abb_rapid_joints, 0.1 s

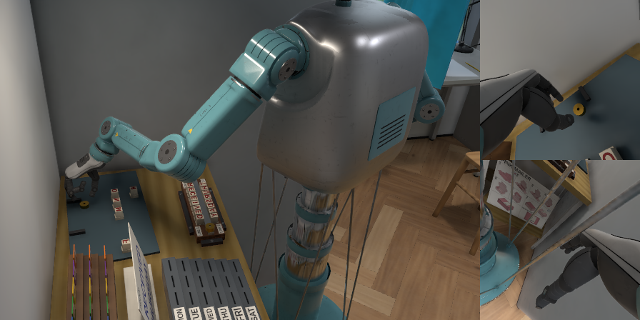R joints -32 29 -29 121 5 -49 -2, 161 -151 -5, -11 -10 -99, 76 63 -15, 96, tips 15 -12 123, 21 106 124, 4 106 125. L joints 16 39 -16 78 4 -75 80, 447 514 60, 0 0 -100, -36 -93 0, 20, tips 16 -23 124, 15 -72 125, 7 -43 74. Torso joints 431. Base. Camera -578 987 869, 57 -63 -53, -71 -70 7
T_ROB_R: MoveAbsJ [-31.7,28.6,-28.8,120.6,4.8,-48.7,-1.6], vmax, fine, tool0;
T_ROB_R: g_MoveTo 96.0;
T_ROB_R: Set_thumb [15.0,-12.0,123.1];
T_ROB_R: Set_index [21.2,105.6,124.2];
T_ROB_R: Set_middle [4.0,106.3,125.3];
T_ROB_L: MoveAbsJ [16.2,39.0,-15.9,78.0,4.4,-75.2,80.0], vmax, fine, tool0;
T_ROB_L: g_MoveTo 19.7;
T_ROB_L: Set_thumb [15.8,-22.8,124.0];
T_ROB_L: Set_index [14.9,-71.8,125.3];
T_ROB_L: Set_middle [6.6,-43.1,73.9];
Set_torso [431.2];
Set_base [0.0,0.0,0.0];

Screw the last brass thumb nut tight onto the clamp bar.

T_ROB_R: MoveAbsJ [-31.7,28.6,-28.8,120.6,4.9,-48.7,-1.6], vmax, fine, tool0;
T_ROB_L: MoveAbsJ [18.1,37.5,-16.9,74.9,3.3,-73.9,80.0], vmax, fine, tool0;
T_ROB_L: g_MoveTo 19.4;
T_ROB_L: Set_thumb [15.6,-22.6,123.9];
T_ROB_L: Set_index [14.8,-70.9,125.2];
T_ROB_L: Set_middle [6.6,-43.2,73.4];
Set_base [0.1,-0.1,0.0];
